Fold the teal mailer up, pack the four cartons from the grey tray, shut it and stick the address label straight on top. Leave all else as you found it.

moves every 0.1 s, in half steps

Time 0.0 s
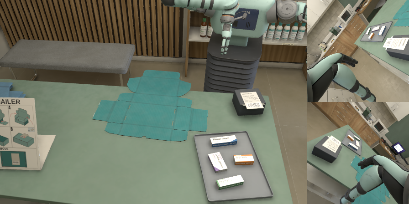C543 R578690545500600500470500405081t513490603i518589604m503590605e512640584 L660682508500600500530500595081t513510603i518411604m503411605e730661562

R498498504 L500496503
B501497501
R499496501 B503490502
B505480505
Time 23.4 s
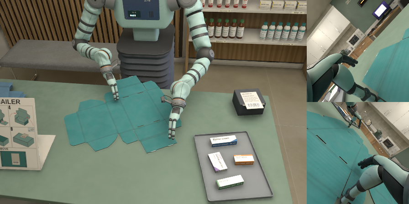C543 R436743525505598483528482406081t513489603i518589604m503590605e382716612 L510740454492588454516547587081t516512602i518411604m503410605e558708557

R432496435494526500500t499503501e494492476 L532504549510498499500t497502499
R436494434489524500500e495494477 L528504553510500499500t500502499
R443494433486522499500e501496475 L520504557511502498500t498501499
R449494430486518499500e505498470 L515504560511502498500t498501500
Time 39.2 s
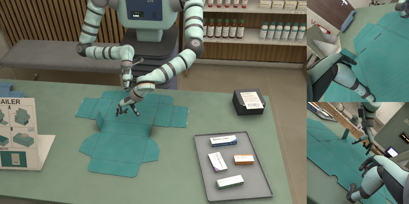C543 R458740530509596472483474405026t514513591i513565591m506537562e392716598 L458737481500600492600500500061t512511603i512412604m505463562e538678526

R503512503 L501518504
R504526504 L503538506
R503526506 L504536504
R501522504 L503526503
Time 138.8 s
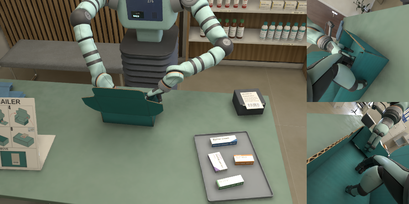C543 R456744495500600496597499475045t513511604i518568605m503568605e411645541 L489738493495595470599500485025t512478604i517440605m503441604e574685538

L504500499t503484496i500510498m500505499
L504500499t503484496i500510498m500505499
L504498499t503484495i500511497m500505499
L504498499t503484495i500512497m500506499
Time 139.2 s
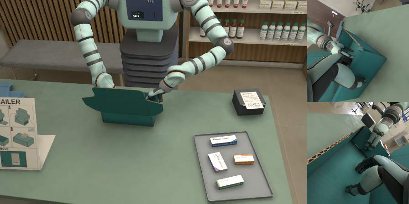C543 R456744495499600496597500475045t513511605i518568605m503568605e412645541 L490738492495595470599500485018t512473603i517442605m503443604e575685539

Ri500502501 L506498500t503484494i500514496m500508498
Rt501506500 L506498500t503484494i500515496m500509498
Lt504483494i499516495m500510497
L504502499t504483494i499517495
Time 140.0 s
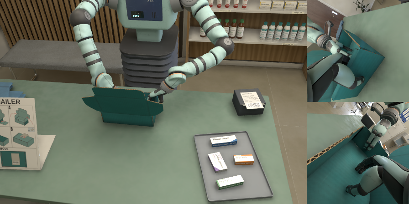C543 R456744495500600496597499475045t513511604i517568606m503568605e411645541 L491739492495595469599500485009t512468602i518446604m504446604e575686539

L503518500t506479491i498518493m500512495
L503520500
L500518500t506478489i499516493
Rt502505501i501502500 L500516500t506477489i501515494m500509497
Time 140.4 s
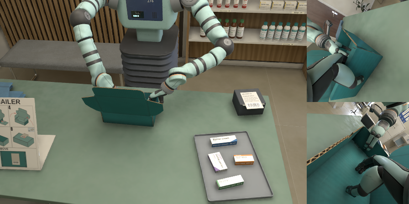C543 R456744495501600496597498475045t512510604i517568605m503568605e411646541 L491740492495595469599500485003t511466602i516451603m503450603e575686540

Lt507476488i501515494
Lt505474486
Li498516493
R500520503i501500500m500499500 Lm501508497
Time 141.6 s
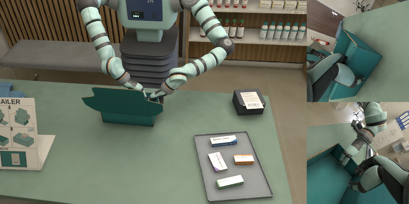C543 R474719485498599490598500482022t513522604i518556605m503558605e422629541 L492740492495595470599501484005t512466603i517449604m504448604e576686540

R572512463491492502500t500503500i500498500m500499500e553558489 Lt502495498i500503499
R535540484494496500500t500499501i500501501e519566491 Lt502496498
R509544498t500501500i500499500m501500500e500554494 Lt501496499
R499530501t500505499i500496499m500498500e493536498 Lt501497499
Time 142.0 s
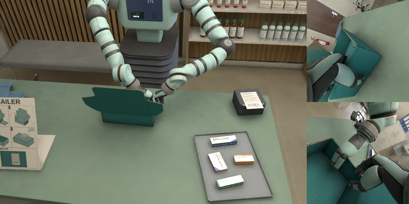C543 R482726481498599487599500485021t513523605i518556606m503557605e429640540 L492740492495595470599500484006t512466602i517449604m504448604e576686540

R499520501t500501500i500499500e493530498 L500504503t501496499i500504499m500503499
R499516501t500499500 L501506501
R497524503 L500510500
R497530503m500501501 L500512500
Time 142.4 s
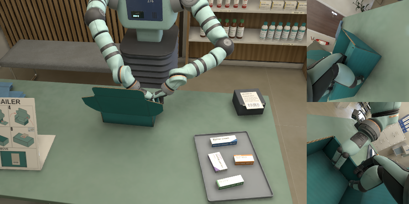C543 R482728481499599485599498485018t513524604i518555605m503554604e428644540 L492741492495595469599500484006t512467602i517449604m504448604e575686540

R497530500 L500512500t502495499
L500512500
R496524501 L501510499
Ri500501500m501504503
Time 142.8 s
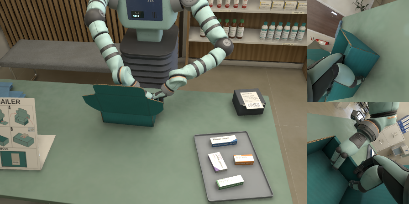C543 R482729481500599484599497485018t513523604i518555605m503553603e427645540 L492742492495595469599500484006t511467603i517449604m504449604e575687540

hold
hold
Rm500505504 L500500497
hold
Rm500505504
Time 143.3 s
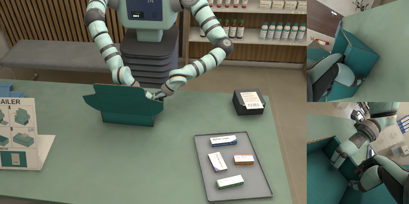C543 R482729481501599484599497485019t513523604i518556605m503554605e427645540 L492742492495595470599500484006t512468603i517449604m504449604e575687540

Rm500506504
L500500497t502493498m500503499
hold
Rm501506503
hold
Rm501507503
R497516503t500495500i500505500m500512503 Lt501496499i500502500m500502500
R497496503t500492500i500507500m500516502 L500504500t500499500i500501500m500501500
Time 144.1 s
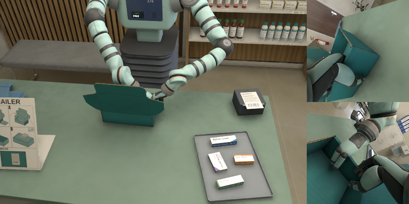C543 R481728481500599485599497485025t513521604i518558605m504558607e427645540 L492742492495595470599500484006t512468603i517449604m504449604e575687540

R488470508503502506500t500493500m500516501e489462502 L500504500t500501500i500499500m500499500
R469438520497506506500m501512500e462426506 Lt500501500i500498500m500498500
R445424537496508504500m500500499 Lt500502500i500497500m500497500
R419428550497510503500m500493498 Lt500503500i500497500m500497500
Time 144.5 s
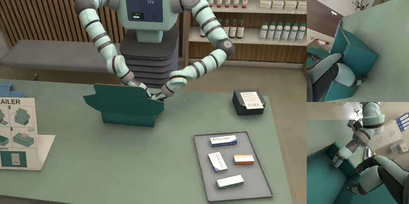C543 R475718484497598483598500481039t513516604i518563605m504571607e419630541 L492743491495595470599500484010t512469604i517447604m504447605e575687540

R403438557499514501500 Lt500511500i500491500m500491500
R397448559501516501500m500495499 Lt500517501i500485501m500486501
R396456558503516500500 L497490500t501519501i500483501m500485501
R393460555503514497500 L496476501i500489501
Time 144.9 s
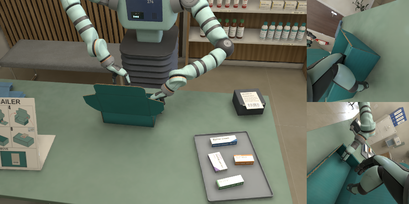C543 R451706498495598482595499468035t513515604i518563605m504564605e400614551 L492742492495595470599500484043t512487605i517431605m504432605e575687540

R390462555503514497500 L494460503500500497500i500496500
R389466553503514497500 L494444503
R387468552503514494500 L497428503t500502500
R385470549502514493500 L498410504499500501500
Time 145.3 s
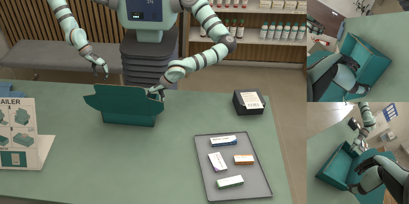C543 R430699507497598483591496459035t513515604i518563605m504563605e380607568 L491731492496595470599499484049t513491605i517429605m504429605e577681537

R392474545500514492500 L510406502501490504500
R408478539502510493500 L534416499505470506500
R435484527502506496500 L552430498508454506500
R470492514501504499500 L560438497510448507500
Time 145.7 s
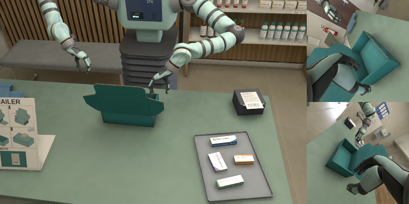C543 R409695516501598483587491452035t513515604i518563605m504563605e367607584 L499711492500596472599503510050t513492605i517429605m504429605e585670538

L561442495508446509500
L561446493508446509500
L554448488510446507500
L546448479508446506500
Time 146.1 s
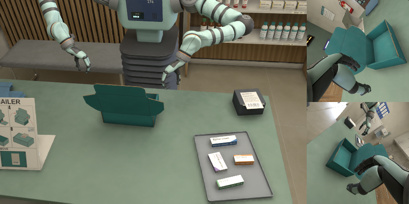C543 R409695516501599483587491452035t513515604i518563605m504563605e367607585 L512699489504598479586507550050t513492605i517429605m504429605e594660544

L538450468507446507500
L529454457507444507500
L523458449508444506500
L521460443508446506500
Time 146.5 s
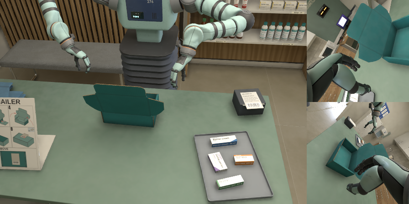C543 R409695516501599483587491452035t513515604i518563605m504563605e367607585 L517691481505599486562507578050t513492605i517429605m504429605e594654542

L519460441507446507500
L519458441507444507500
L518458443507444507500
L519460444507446507500
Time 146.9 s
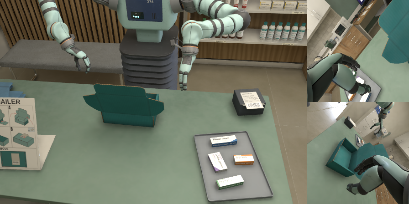C543 R409695516501599483587491452035t513515604i518563605m504563605e367607585 L522681466502600496519504598050t513492605i517429605m504429605e587650536

L519462447505450506500
L516468455506456503500
L510476469503470503500
L503488486501486501500
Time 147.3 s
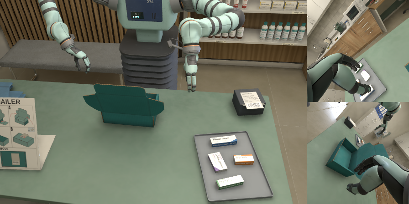C543 R409695515501599483587491452035t513515604i518563605m504563605e367607585 L525676457500600500491500600050t513492605i517429605m504429605e579646530

hold
hold
hold
hold
R501496501 L501498504
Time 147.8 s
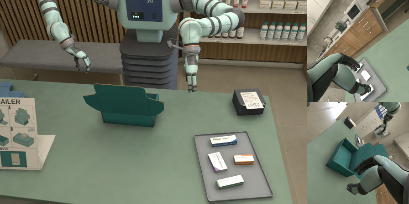C543 R409695516501599483587491452035t513515604i518563605m504563605e367607585 L525675457500600500490500600050t513492605i517429605m504429605e578645530

R503496500 L503496506
L501496504
hold
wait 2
R503498503
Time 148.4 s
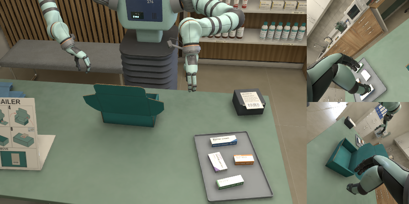C543 R409695515501599483587491452035t513515604i518563605m504563605e367607585 L525675457500600500490500600050t513492605i517429605m504429605e579645530

R507498499499500496500
R514498495497500494500
R522498491495500491500
R529498487493502490500
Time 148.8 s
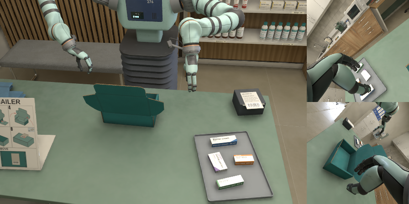C543 R412695514505598481587487452035t513515604i518563605m504563605e366610584 L525675457500600500490500600050t513492605i517429605m504429605e578645530

R535498484492502486500
R538498482489504483500
R538494479490506480500
R536492477490508480500
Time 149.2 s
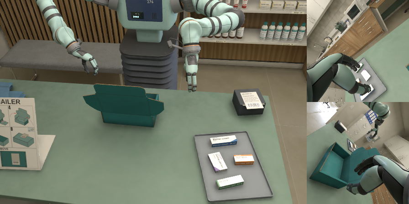C543 R421695509516596475583474451035t513515604i518563605m504563605e363618581 L526676457500600500490500600050t513492605i517429605m504429605e579645530

R531490474488510478500
R525486471488514475500
R515484472488520475500
R503482473490522477500
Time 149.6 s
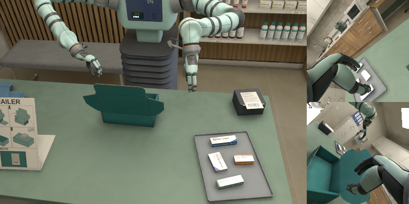C543 R427693502528590466571457445035t513515604i518563605m504563605e358630581 L526676457500600500490500600050t513492605i517429605m504429605e579645530

R490482474491526478500
R473484476494530479500
R455486481497532481500e477572534 Le496504498
R441488486499532484500e478574544
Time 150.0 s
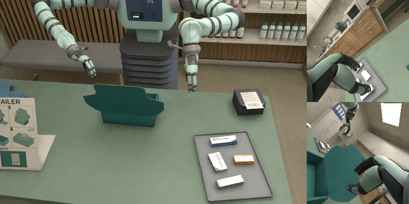C543 R423690497533584457553446435035t513515604i518563605m504563605e354644587 L526676457500600500490500600050t513492605i517429605m504429605e579646530

R427492497503532486500e479566554
R416494506505534487500e483560559
R407496517506532492500e486552565
R401498529509530495500e489542570
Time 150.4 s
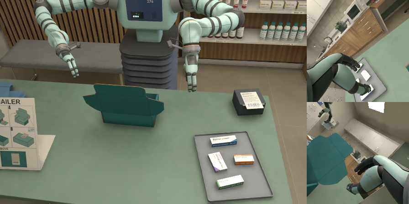C543 R403688497528583452528445421035t513515604i518563605m504563605e350655600 L525675457500600500490500600050t513492605i517429605m504429605e578646530

R401498540511528498500e491534573
R402494550513524499500e496526572
R407492558514518501500e497516576
R415488564514514503500e500506571
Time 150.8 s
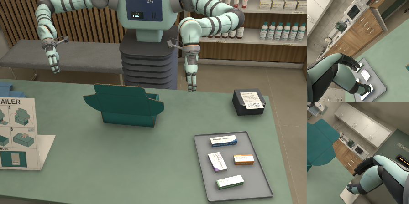C543 R381688507522587456512453413035t513515604i518563605m504563605e348660617 L525675457500600500490500600050t513492605i517429605m504429605e578646530

R425482569513510505500e503498568
R435474574513506505500e504486567
R446470571513502505500e506480563
R459466568512498508500e506474551
